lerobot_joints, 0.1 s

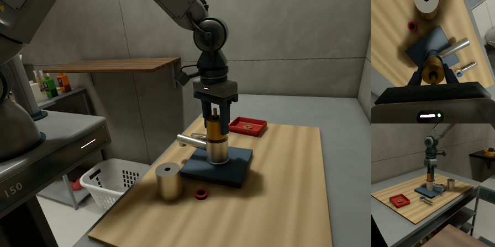R joints -53 39 -27 104 25 43 130, 487 275 132, 0 0 -100, -89 46 0, 50. Torso joints 585. Base. Camera 681 -249 392, -43 81 -40, 90 43 -10
{"j1.pos": -53.1, "j2.pos": 39.1, "j3.pos": -27.2, "j4.pos": 104.2, "j5.pos": 25.3, "j6.pos": 42.6, "j7.pos": 129.8, "grip.pos": 46, "t1.pos": 585.0, "forward.pos": 0.0, "left.pos": 0.0, "turn_left.pos": 0.0}

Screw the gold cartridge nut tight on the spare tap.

{"j1.pos": -53.1, "j2.pos": 39.1, "j3.pos": -27.0, "j4.pos": 104.3, "j5.pos": 25.2, "j6.pos": 42.4, "j7.pos": 129.4, "grip.pos": 56, "t1.pos": 584.9, "forward.pos": 0.0, "left.pos": 0.0, "turn_left.pos": 0.0}
